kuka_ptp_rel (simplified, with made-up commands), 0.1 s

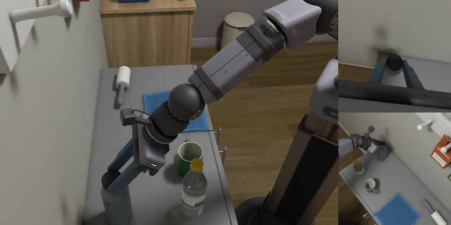R joints 31 51 72 -24 24 36, 615 -389 186, 40 -44 -80, -75 -67 -1, 48. Torso joints 861. Camera 885 -46 801, -59 -41 -69, -57 82 0

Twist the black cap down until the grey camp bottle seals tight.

PTP_REL {A1 -1.17, A2 0.99, A3 -2.06, A4 -3.20, A5 3.21, A6 6.82}
GRIP(34.0)
